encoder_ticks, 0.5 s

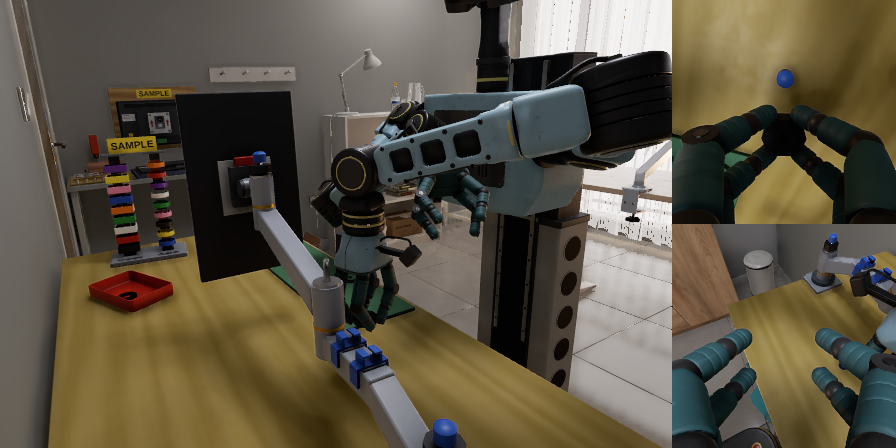R joints 51 6 -68 132 29 -82 126, 310 174 986, 37 75 -56, 90 -44 0, 48, tips 19 -32 131, 19 32 131, -19 32 131, -19 -32 131. L joints 107 40 -114 104 -80 75 78, 467 153 862, 0 0 -100, 95 32 0, 9, tips 19 13 130, 19 -13 130, -19 -13 130, -19 13 130. Torso joints 616. Base. Camera 794 665 1180, -47 -84 -27, -87 49 -4
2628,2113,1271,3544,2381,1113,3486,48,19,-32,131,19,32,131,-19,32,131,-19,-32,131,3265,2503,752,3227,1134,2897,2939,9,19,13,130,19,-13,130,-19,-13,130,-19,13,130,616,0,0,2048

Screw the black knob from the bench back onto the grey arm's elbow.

2628,2113,1270,3545,2380,1114,3486,49,19,-33,131,19,32,131,-19,32,131,-19,-32,131,3349,2507,778,3192,1217,2976,3172,0,19,7,128,19,-3,126,-19,-4,126,-19,2,126,617,0,0,2048
